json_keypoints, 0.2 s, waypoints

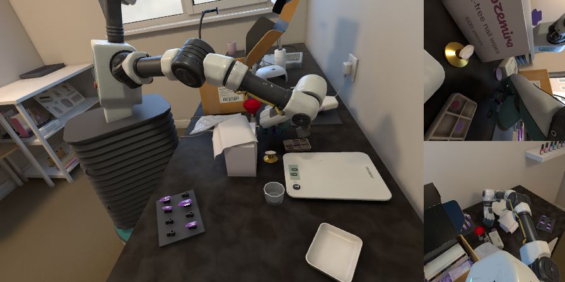R 432 -541 761, 38 34 -86, -73 68 -5, 2, tips 18 34 106, 19 57 108, 7 45 65, -10 42 57, -22 42 52. Base. Camera -5 -1057 1195, 31 78 -55, 87 -46 -16
{"arm": {"points": [386.1, -581.0, 864.2, 439.5, -548.1, 761.3, 423.8, -533.3, 760.2], "thumb": [18.0, 34.3, 106.4], "index": [18.7, 57.1, 108.1], "middle": [6.7, 44.6, 64.7], "ring": [-10.2, 42.3, 57.0], "little": [-21.8, 41.7, 52.1]}, "base": [0.0, 0.0, 0.000]}

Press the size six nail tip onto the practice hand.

{"arm": {"points": [392.0, -577.2, 868.4, 436.5, -549.1, 760.0, 421.9, -535.4, 759.4], "thumb": [18.5, 39.3, 104.4], "index": [19.4, 53.1, 106.1], "middle": [6.8, 44.7, 64.7], "ring": [-10.3, 42.5, 56.7], "little": [-21.5, 41.7, 52.1]}, "base": [-0.1, -0.1, 0.000]}
